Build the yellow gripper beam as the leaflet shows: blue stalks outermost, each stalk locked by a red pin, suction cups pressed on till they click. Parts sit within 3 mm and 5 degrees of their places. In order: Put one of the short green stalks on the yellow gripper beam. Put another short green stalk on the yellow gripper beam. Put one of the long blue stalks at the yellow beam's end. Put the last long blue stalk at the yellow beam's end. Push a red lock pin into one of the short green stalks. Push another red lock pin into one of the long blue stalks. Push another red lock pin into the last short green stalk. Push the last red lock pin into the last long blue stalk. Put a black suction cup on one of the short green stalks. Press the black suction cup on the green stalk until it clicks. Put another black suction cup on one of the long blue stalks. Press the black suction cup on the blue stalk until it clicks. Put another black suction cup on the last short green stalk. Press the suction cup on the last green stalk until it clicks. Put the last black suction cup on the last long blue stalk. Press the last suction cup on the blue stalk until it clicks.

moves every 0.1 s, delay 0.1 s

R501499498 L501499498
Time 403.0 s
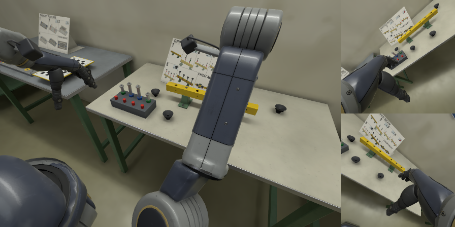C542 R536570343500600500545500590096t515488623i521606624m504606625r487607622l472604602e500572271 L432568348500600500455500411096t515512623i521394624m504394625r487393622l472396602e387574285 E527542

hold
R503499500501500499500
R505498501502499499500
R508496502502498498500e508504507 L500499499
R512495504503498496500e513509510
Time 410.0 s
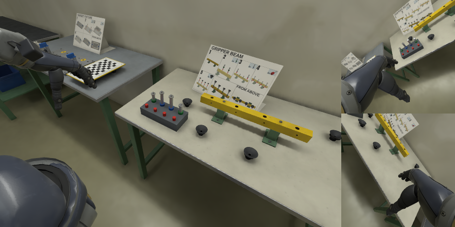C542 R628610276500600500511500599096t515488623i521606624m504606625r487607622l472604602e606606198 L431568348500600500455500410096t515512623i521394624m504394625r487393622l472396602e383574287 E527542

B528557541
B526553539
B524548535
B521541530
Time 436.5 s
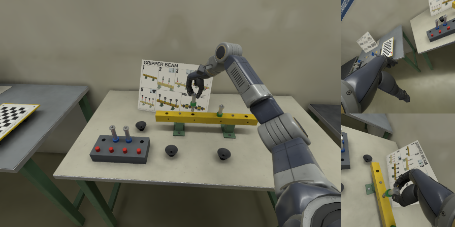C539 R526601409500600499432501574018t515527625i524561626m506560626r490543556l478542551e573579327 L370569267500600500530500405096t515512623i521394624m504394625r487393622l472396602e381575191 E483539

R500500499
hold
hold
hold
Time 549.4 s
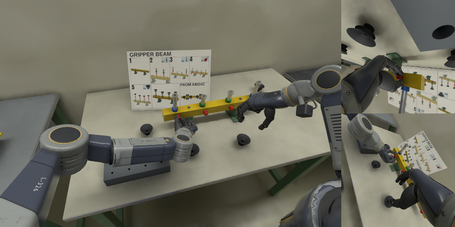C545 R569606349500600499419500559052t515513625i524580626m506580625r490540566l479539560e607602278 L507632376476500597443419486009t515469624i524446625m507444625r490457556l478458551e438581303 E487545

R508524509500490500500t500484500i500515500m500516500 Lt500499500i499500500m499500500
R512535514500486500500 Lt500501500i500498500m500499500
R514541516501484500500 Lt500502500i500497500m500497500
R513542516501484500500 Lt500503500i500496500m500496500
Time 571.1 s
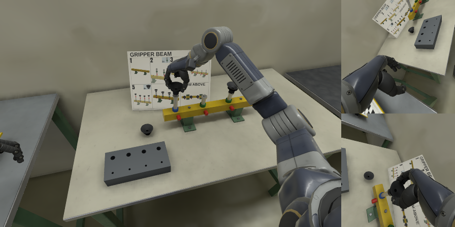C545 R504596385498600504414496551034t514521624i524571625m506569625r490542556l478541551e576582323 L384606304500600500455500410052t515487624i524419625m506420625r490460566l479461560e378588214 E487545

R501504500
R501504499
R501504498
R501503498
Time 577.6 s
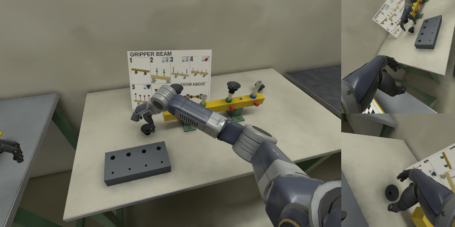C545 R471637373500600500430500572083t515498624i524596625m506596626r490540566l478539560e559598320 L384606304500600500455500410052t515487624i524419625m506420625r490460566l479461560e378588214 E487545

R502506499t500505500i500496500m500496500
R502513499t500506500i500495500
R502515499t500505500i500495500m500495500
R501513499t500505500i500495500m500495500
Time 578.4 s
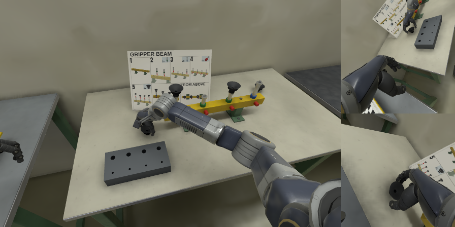C545 R471646373500600500430500572062t515508624i524585625m506586626r490540566l478539560e559602318 L384606304500600500455500410052t515487624i524419625m506420625r490460566l479461560e378588214 E487545

Rt500505500i500495500m500495500
Rt500504500i500495500m500495500
Rt500504500i500495500m500495500
Rt500504500i500495500m500495500
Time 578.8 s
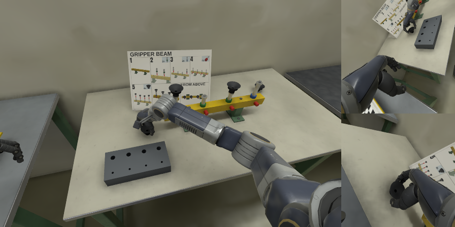C545 R471646373500600500430500572049t515514624i524578625m506579626r490540566l478539560e559603318 L384606304500600500455500410052t515487624i524419625m506420625r490460566l479461560e378588214 E487545

Rt500504500i500495500m500494500
Rt500504500i500495500m500494500
Rt500499500i500501500m500494500
Ri500501500m500494500
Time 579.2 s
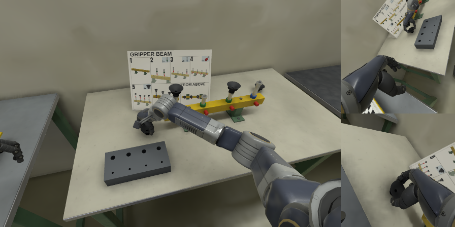C545 R471646373500600500430500572042t515516624i524575626m506572626r490540566l478539560e559603318 L384606304500600500455500410052t515487624i524419625m506420625r490460566l479461560e378588214 E487545

Rt500504499i500497499m500499499
Rt501513498i499493499m500497498r500501498l500500498
Rt501519497i499491498m500494497r500500497l501500497
Ri499492499m500492498
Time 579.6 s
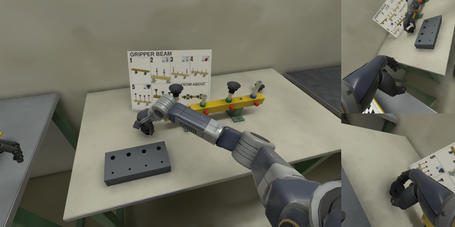C545 R471646373500600500430500572037t515520624i524573625m506571625r490541564l479539558e559603318 L384606304500600500455500410052t515487624i524419625m506420625r490460566l479461560e378588214 E487545

Rt501515498i499491499m500491498r500500497l501501497
Ri499491499m500491498r500500497
R501497499t501514497m500491497r500500497l500500498
R501487499r500500497l500500498e502493504
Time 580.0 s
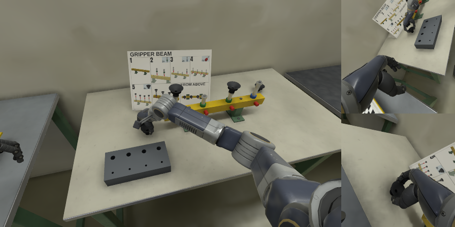C545 R471646373500600500430500572033t515521624i523570625m506569625r491540561l479540555e559603318 L384606304500600500455500410052t515487624i524419625m506420625r490460566l479461560e378588214 E487545

R502476499e503488507
R503469499i500494499r499501497l500501498e503487507
R504466498e502487507
R505464498t501515497i499493499m499491498e503486507
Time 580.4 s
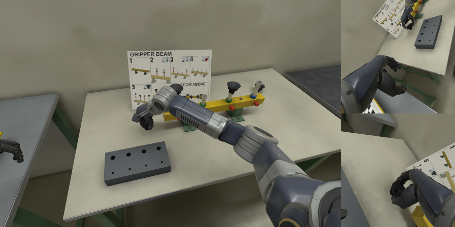C545 R472634372500600500430500572031t515523623i524569625m506568625r490541557l479540552e560597321 L384606304500600500455500410052t515487624i524419625m506420625r490460566l479461560e379588214 E487545

R507463497r500501499l500501499e505485507
R511462495e507485506
R515462494e509485505
R521463492500500500500t501515497i500493498r500502499e515487502
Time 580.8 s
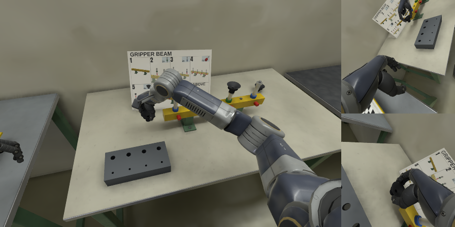C545 R476617371500600500430500572029t515523623i523568625m506567625r490542557l478541551e563591323 L385606304500600500455500410052t515487624i524419625m506420625r490460566l479461560e379588214 E487545

R526464489501500501500e519488500
R533469487
R539474486501500500500
R543477488
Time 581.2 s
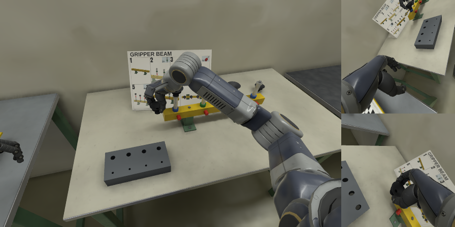C545 R490604366499600502430498572028t515523624i524567625m506566625r490543556l478541551e574588321 L384606304500600500455500410052t515487624i524419625m506420625r490460566l479461560e378588214 E487545

R545478491501500500500
R545478499
R545478507501500499500e523491490
R542478517e520487493
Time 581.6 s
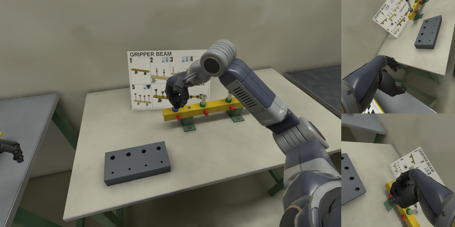C545 R509594366500600505430497572028t515524624i524567624m506566625r490543556l478541551e586586316 L384606304500600500455500410052t515487624i524419625m506420625r490460566l479461560e378588214 E487545

R539479524501500500500t501515497i499493499m500492497e514486496
R534481529
R531483533501500500500
R528490533
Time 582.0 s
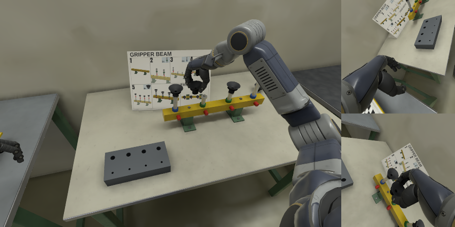C545 R522587377500600505430496572028t514524624i524567625m506566625r490543556l478541551e590582315 L384606304500600500455500410052t515487624i524419625m506420625r490460566l479461560e378588214 E487545

R526498531502500500500
R521509525
R516517519
R510523511
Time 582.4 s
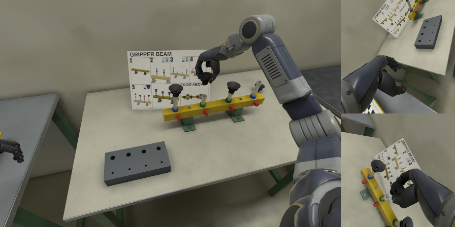C545 R533589391500600507430495571027t514524624i524567625m506566625r490543556l478541551e589580316 L384606304500600500455500410052t515487624i524419625m506420625r490460566l479461560e378588214 E487545

R505524506501500500500e501512495
R503523502e502512494
R502520500e501511495
R501511499
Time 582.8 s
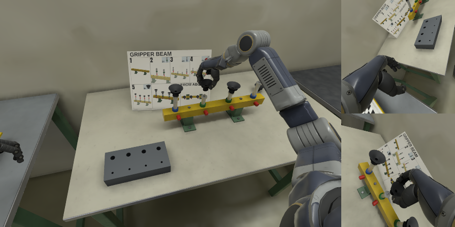C545 R535599393499600507430494571028t514524624i524567625m506566625r490543556l478541551e590586313 L384606304500600500455500410052t515487624i524419625m506420625r490460566l479461560e378588214 E487545

hold
hold
hold
hold
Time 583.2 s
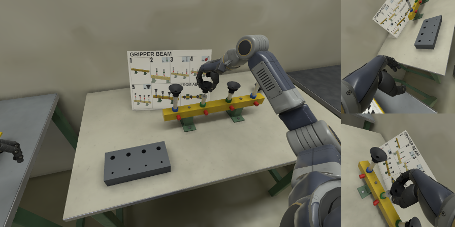C545 R535600393500600507430494571030t514522624i524568625m506568625r490543556l478541551e590586313 L384606304500600500455500410052t515487624i524419625m506420625r490460566l479461560e378588214 E487545

R500500498
R500502497
R501504497
R501505497
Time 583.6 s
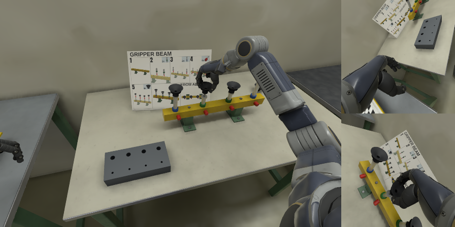C545 R535601392500600507430494571032t514521624i524569625m506568626r490543556l478541551e590587313 L384606304500600500455500410052t515487624i524419625m506420625r490460566l479461560e378588214 E487545

R500505498
R500504500
R501504501
R501504501
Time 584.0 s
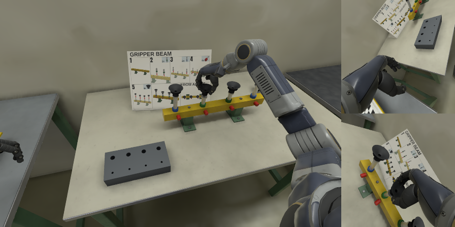C545 R535603392500600507430494571033t514521624i525569625m506569626r490543556l478541551e590588312 L384606304500600500455500410052t515487624i524419625m506420625r490460566l479461560e378588214 E487545

R500505500
R500505499
R501504498t502519496i498490498
hold
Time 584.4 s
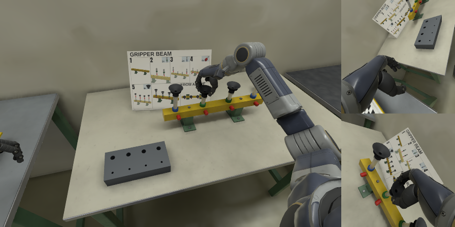C545 R535605392500600508430494571033t514521624i525569625m505569626r490543556l478541551e590590312 L384606304500600500455500410052t515487624i524419625m506420625r490460566l479461560e378588214 E487545

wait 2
Rt501509499i499495499m500495499
Rt499500500i500499500m500499500
Rt500499500i500501500m500501500
Rt500498500i500503500m500503500
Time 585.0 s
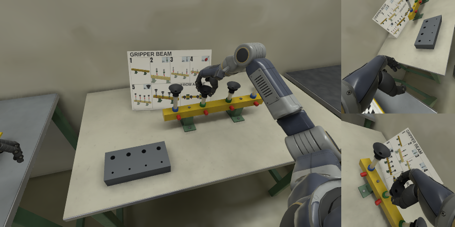C545 R535605392500600508430494571036t514519624i525570626m505569626r490543556l478541551e590590312 L384606304500600500455500410052t515487624i524419625m506420625r490460566l479461560e378588214 E487545

Rt500497500i500504500m500504500
Rt500493500i499510500m500511500r500499502l500499502
Rt500486500i499515500m501518499r500500504l500499504
R500499499t500490500m501513500r500499504l500499503
